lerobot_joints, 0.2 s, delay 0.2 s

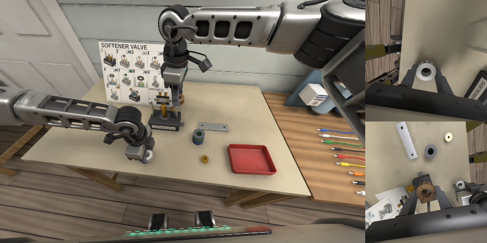R joints 101 12 -96 82 -80 88 -6, 463 -3 196, 1 0 -100, -97 26 -1, 45. L joints 87 39 -114 121 -106 69 -14, 331 129 20, 0 0 -100, 99 -16 0, 44. Torso joints 425. Base. Head -3 50. Camera 117 -4 474, 64 -3 -77, -5 -100 0
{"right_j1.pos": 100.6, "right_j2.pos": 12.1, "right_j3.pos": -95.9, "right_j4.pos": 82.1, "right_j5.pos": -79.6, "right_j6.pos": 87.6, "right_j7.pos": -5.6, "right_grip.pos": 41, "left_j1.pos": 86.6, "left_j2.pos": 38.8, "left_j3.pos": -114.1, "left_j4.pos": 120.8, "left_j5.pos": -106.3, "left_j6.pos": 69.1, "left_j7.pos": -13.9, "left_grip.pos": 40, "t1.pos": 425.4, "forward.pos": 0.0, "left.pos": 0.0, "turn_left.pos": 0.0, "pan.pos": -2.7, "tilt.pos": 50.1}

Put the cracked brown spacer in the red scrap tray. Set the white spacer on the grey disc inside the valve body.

{"right_j1.pos": 102.7, "right_j2.pos": 33.0, "right_j3.pos": -99.5, "right_j4.pos": 108.6, "right_j5.pos": -80.7, "right_j6.pos": 84.6, "right_j7.pos": 6.8, "right_grip.pos": 32, "left_j1.pos": 95.5, "left_j2.pos": 39.6, "left_j3.pos": -109.5, "left_j4.pos": 123.2, "left_j5.pos": -95.1, "left_j6.pos": 74.3, "left_j7.pos": -15.9, "left_grip.pos": 31, "t1.pos": 426.0, "forward.pos": 0.1, "left.pos": 0.0, "turn_left.pos": 0.0, "pan.pos": -2.7, "tilt.pos": 50.1}
